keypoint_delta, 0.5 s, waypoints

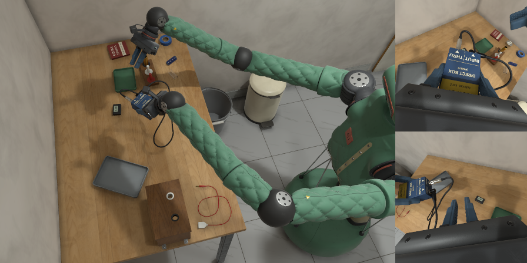R -251 1120 1008, -48 70 -53, -74 1 67, 17. L -198 1167 830, -58 68 44, 60 0 80, 70. Camera 1457, 1 86 52, 100 -1 0

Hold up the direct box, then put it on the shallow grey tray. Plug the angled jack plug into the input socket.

R489490536533501472469501530 L502536421433499440504498428
